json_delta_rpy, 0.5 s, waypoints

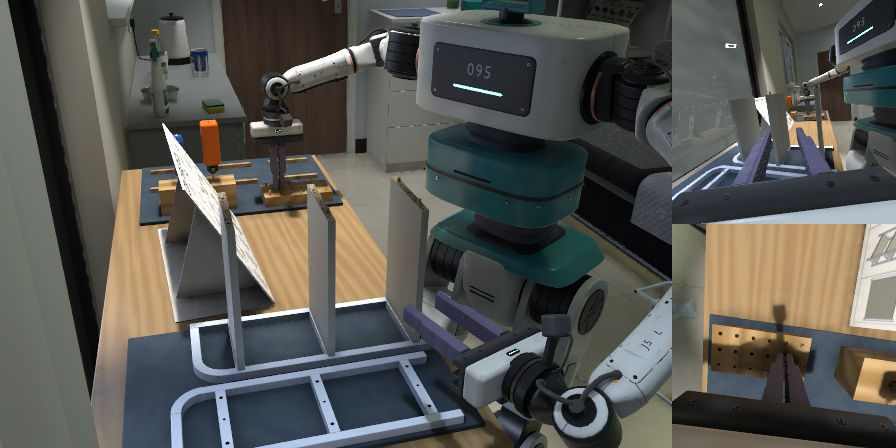R 107 -622 56, 0 0 -100, 88 -47 0, 5. L 456 169 198, -17 -99 0, -99 17 1, 45. Base. Camera 1042 621 675, -61 -67 -43, -74 68 0

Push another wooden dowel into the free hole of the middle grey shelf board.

{"right": {"position": {"x": 0.0, "y": 0.0, "z": 8.2}, "grip": 0.00}, "left": {"position": {"x": -0.3, "y": 0.0, "z": 0.0}}}
